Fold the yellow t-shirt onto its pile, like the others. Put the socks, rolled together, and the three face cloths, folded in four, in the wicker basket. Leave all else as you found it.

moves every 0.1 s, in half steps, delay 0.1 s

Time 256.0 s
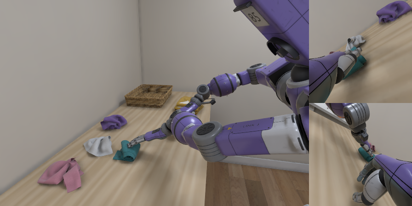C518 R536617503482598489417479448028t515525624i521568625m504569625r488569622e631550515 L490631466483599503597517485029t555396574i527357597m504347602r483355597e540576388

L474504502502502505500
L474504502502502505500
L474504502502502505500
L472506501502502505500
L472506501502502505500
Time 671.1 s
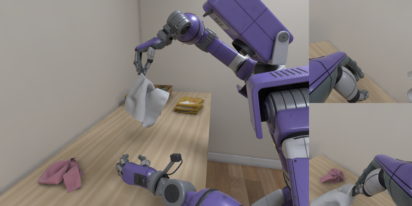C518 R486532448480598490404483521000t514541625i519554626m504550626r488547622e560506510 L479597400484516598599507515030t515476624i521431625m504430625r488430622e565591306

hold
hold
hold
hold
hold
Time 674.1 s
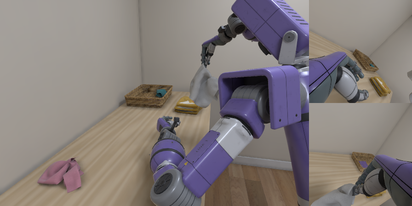C518 R561532505479598508451483586000t514541625i519554626m504550626r488547622e655506493 L521597479562515577577507437030t515476624i521431625m504430625r488430622e509591351

B496502476
B498501488
hold
hold
hold
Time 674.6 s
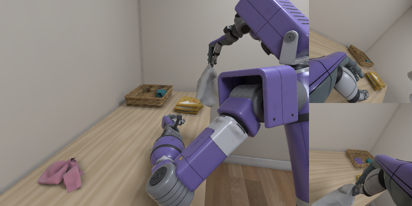C518 R568532507480598509456483588000t514541625i519554626m504550626r488547622e663506488 L526597482566516573573507432030t515476624i521431625m504430625r488430622e506591357

hold
hold
hold
hold
hold
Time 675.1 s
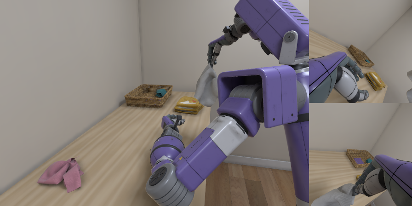C518 R568532507480598509456483588000t514541625i519554626m504550626r488547622e662506488 L526597482566516573573507432030t515476624i521431625m504430625r488430622e506591357

hold
hold
hold
hold
hold
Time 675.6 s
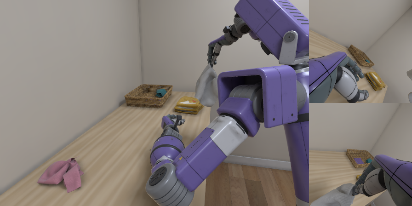C518 R568532507480598509456483588000t514541625i519554626m504550626r488547622e662506488 L526597482566516573573507432030t515476624i521431625m504430625r488430622e506591357

hold
hold
hold
hold
hold
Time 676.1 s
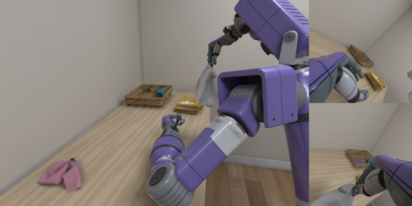C518 R568532507480598509456483588000t514541625i519554626m504550626r488547622e662506488 L526597482566516573573507432030t515476624i521431625m504430625r488430622e506591357

hold
hold
hold
hold
hold
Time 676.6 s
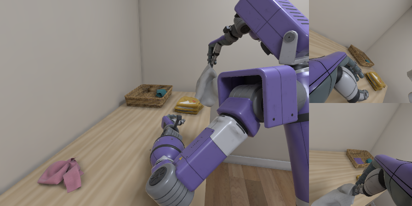C518 R568532507480598509456483588000t514541625i519554626m504550626r488547622e662506488 L526597482566516573573507432030t515476624i521431625m504430625r488430622e506591357

hold
hold
hold
hold
hold
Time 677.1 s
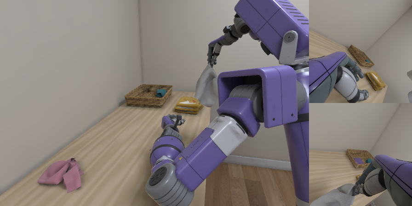C518 R568532507480598509456483588000t514541625i519554626m504550626r488547622e662506488 L526597482566516573573507432030t515476624i521431625m504430625r488430622e506591357

hold
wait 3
R501500503500506500500 L507496504500498500500
R503500506500514500500 L517494507501496498500
R506500510500522500500e483500502 L526490510501494498500
R507502513501526498500e477506505 L532488513503492499500
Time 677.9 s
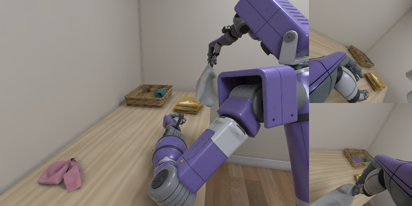C518 R568532508481598510462483591000t514541625i519554626m504550626r488547622e662506487 L528596483565515575575507434030t515476624i521431625m504430625r488430622e508593357

R506502515501528498500 L535486515504492497500
R506502515501530498500 L535488515504492497500
R507500513501530498500 L536486513501490498500
R506500515501532498500 L538486514501490498500
R506502515500530500500 L537486516502492496500
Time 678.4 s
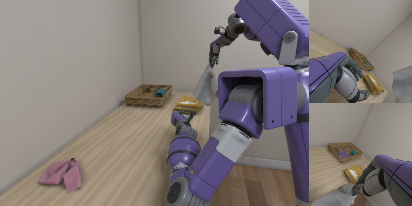C518 R570533512485598515487483598000t515541625i519554627m504550626r488547622e656505487 L537592487559512580580507440030t515476624i521431625m504430625r488430622e518605362

R507502515500530500500 L535488515504492497500
R508502514499530497500 L535488515503492499500
R507502513499530497500 L536488513503492499500
R506502515501530498500e474480486 L535486515504492497500
R506502515501530498500e474480486 L535486515502492496500
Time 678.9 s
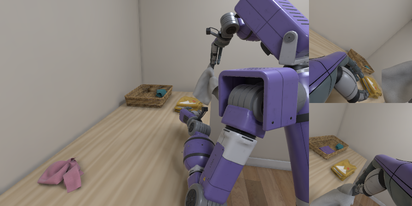C518 R572533516491598518514484598000t515541625i519554627m504549626r488547622e649503486 L546589491553509584584507446030t515476624i521431625m504430625r488430622e532616369

R507500515501530498500e470488488 L537486516502490496500e557524529
R506502515500528500500 L536488513501490498500e555522528
R505500512501524498500 L530490512501492498500e549516522
R504498509501518498500 L520492509e539510517
L511496504503498499500e521506507
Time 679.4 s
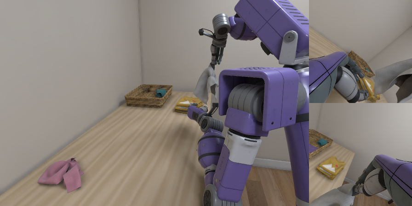C518 R574533519497598520537483591000t515542625i519555627m504549626r488547622e642500484 L554586495546507588588505453030t515476624i521431625m504430625r488430622e546621376

R501502503500504500500 Le508502502
L502500501500500500500
hold
hold
hold
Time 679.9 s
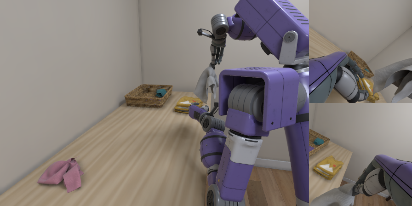C518 R574534520497598520540483590000t515542625i519555627m504549626r488547622e640500483 L555585495546506589588506454030t515476624i521431625m504430625r488430622e549622377

hold
hold
hold
hold
hold
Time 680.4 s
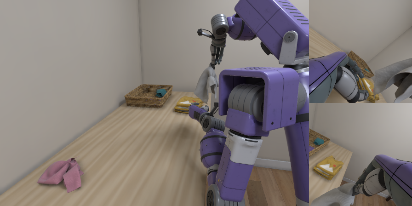C518 R574534520497598520539483590000t515542625i519555627m504549626r488547622e640500483 L555585495546506589588506454030t515476624i521431625m504430625r488430622e549622377

hold
hold
hold
hold
hold
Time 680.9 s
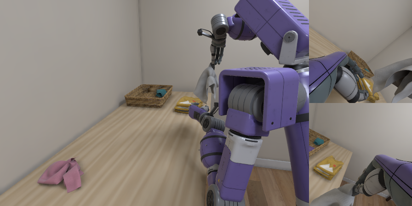C518 R574534520497598520539483590000t515542625i519555627m504549626r488547622e640500483 L555585495546506589588506454030t515476624i521431625m504430625r488430622e549622377

hold
hold
hold
L506496497501498498500t500499500r500503500
L514492492502494496500t500494499i500503499m500501500e522504498
L522488489503492495500t500498500i500502500r500502500e532504499
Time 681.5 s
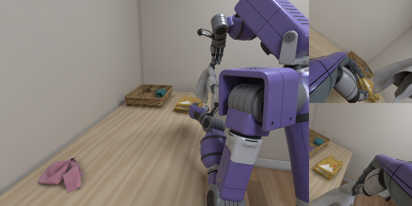C518 R574534520497598520539483590000t515542625i519555627m504549626r488547622e640500483 L556585495546506589589505454030t515476624i521431625m504430625r488431622e550622377

L529484489504490493500t500497500e540504502
L534482491504488493500t501490498i500505499m500503499e545504506
L536482492504488493500t500501500i501500500m500499500e543504510
L536482497503488495500t500494499i500504499m500502500e540502515
L534482500502488496500t499505501i500499501m500500501e535502519
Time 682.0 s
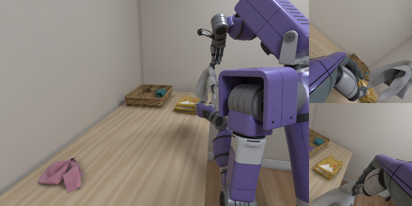C518 R574534520497598520539483590000t515542625i519555627m504549626r488547622e640500483 L563581493537501593593501463018t516467623i521435624m504433624r488433622e560623378

L535482508501490498500t500498500i500501500e528500529
L534486512501490498500t500505501i500498501m500501500e520500534
L527490513500492500500m500501500e512500532
L520492509e505500523
L511496506500498500500e501500514
